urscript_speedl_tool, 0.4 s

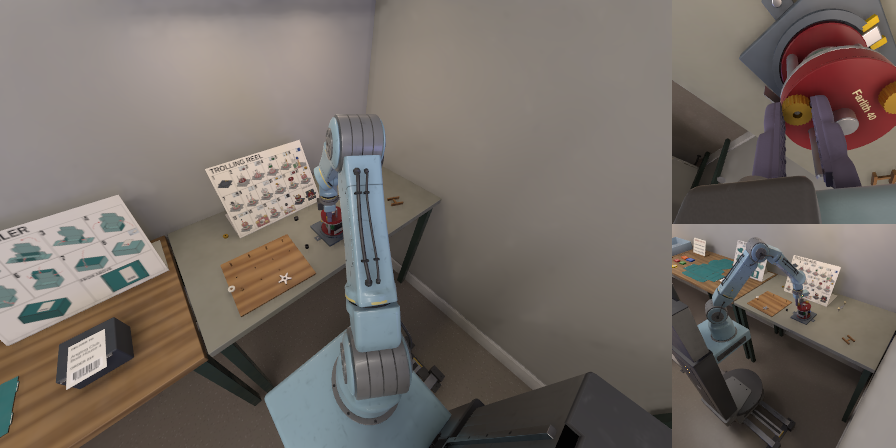R -26 597 644, 0 100 0, -20 0 98, 19. Base. Camera 1512, 0 70 72, 100 0 0

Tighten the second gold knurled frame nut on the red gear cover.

speedl(in_tool([0.016, 0.008, 0.000, 0.00, 0.01, 2.10]), a=5)
rq_move(221)
set_base([0.000, 0.000, 0.000])
